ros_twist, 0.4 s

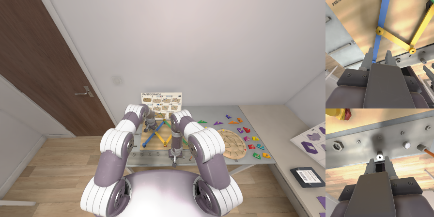R 313 -96 61, 1 0 -100, 1 -100 0, 30. L 526 83 129, 1 0 -100, -57 -82 0, 37. Base. Camera 23 -1 968, 67 -1 -74, -2 -100 0

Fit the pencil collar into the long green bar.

right_twist: {linear: {x: 0.000, y: 0.000, z: -0.035}, angular: {x: 0.00, y: 0.00, z: 0.00}}
right_gripper: {position: 0.030}
left_twist: {linear: {x: 0.000, y: 0.000, z: 0.000}, angular: {x: 0.00, y: 0.00, z: 0.00}}
left_gripper: {position: 0.037}
cmd_vel: {linear: {x: 0.000, y: 0.000}, angular: {z: 0.000}}
